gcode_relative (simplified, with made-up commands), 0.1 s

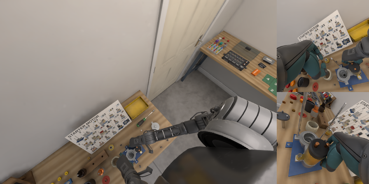R 211 -19 67, -6 5 -100, 67 75 0, 0, tips 14 36 106, 19 57 108, 7 45 62, -10 43 56. L 191 70 273, 0 0 -100, -100 0 0, 6, tips 18 -32 107, 18 -62 108, 7 -44 74, -10 -40 66. Base. Camera 200 -46 1026, 28 -32 -90, -75 -66 0

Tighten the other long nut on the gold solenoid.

T1 G91 G1 X0.0 Y0.0 Z0.0 A0.0 B0.0 C0.0 S3.5
T1 M100 (thumb) 0.4 -2.6 0.0
T1 M100 (index) -0.3 2.5 0.0
T2 G91 G1 X0.0 Y0.0 Z0.0 A0.0 B0.0 C0.0 S5.7
